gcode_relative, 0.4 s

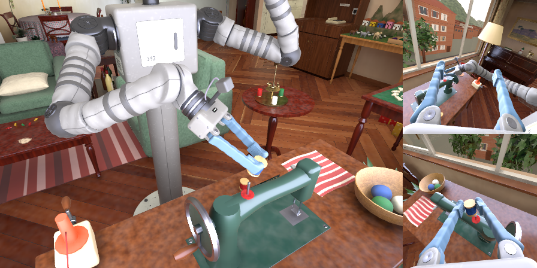R 719 -29 1054, 67 48 -57, 60 -80 4, 28. L 404 137 1365, 59 -80 -13, -79 -60 10, 124. Camera 1018 -325 1386, -74 40 -55, 48 88 -1

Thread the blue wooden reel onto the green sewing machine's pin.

T1 G91 G1 X-3.8 Y-10.1 Z4.0 A8.7 B-9.6 C-0.8 S21.6
